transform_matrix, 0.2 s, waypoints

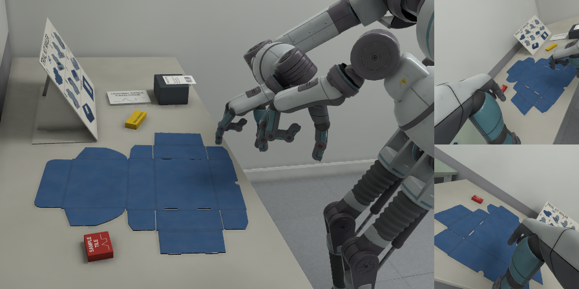R 548 97 131, 7 -1 -100, 100 0 7, 63, tips 22 -1 153, 21 112 155, 8 54 93. L 518 412 299, -1 1 -100, -95 30 2, 62, tips 22 0 153, 22 -109 155, 9 -55 93. Base. Camera 819 1204 772, -16 -85 -50, -99 13 10
right matrix: -0.002 0.997 0.074 0.548 1.000 0.003 -0.011 0.097 -0.011 0.074 -0.997 0.131; gripper: 0.063; thumb: 0.022 -0.001 0.153; index: 0.021 0.112 0.155; middle: 0.008 0.054 0.093
left matrix: -0.299 -0.954 -0.014 0.518 -0.954 0.299 0.013 0.412 -0.008 0.017 -1.000 0.299; gripper: 0.062; thumb: 0.022 0.000 0.153; index: 0.022 -0.109 0.155; middle: 0.009 -0.055 0.093
base: 0.000 0.000 0.000

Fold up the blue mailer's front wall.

right matrix: -0.004 0.998 0.058 0.549 1.000 0.004 -0.009 0.097 -0.009 0.058 -0.998 0.100; gripper: 0.040; thumb: 0.022 0.016 0.147; index: 0.024 0.095 0.140
left matrix: -0.574 -0.819 0.000 0.570 -0.819 0.574 0.005 0.338 -0.004 0.003 -1.000 0.246; gripper: 0.050; thumb: 0.022 -0.011 0.153; index: 0.022 -0.105 0.155; middle: 0.008 -0.055 0.094
